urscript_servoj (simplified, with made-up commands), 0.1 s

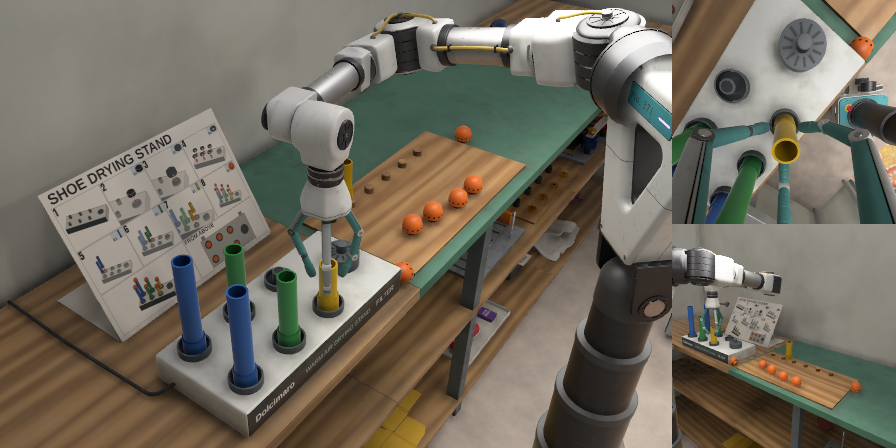R joints 74 47 -81 102 -101 89 90, 476 -157 953, -1 1 -100, -81 59 2, 46, tips 0 -30 199, 26 15 199, -26 15 199. Torso joints 440. Base. Camera 578 773 1742, -10 -80 -58, -99 12 1
servoj([1.2845, 0.8270, -1.4093, 1.7842, -1.7641, 1.5567, 1.5695])
rq_move(187)
set_thumb([0.000, -0.030, 0.199])
set_index([0.026, 0.015, 0.199])
set_middle([-0.026, 0.015, 0.199])
set_torso([0.440])
set_base([0.000, 0.000, 0.0000])

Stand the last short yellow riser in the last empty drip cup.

servoj([1.3355, 0.8349, -1.3784, 1.8042, -1.7148, 1.6176, 1.5776])
rq_move(164)
set_thumb([0.000, -0.038, 0.199])
set_index([0.033, 0.019, 0.199])
set_middle([-0.033, 0.019, 0.199])
set_base([0.000, 0.000, 0.0002])
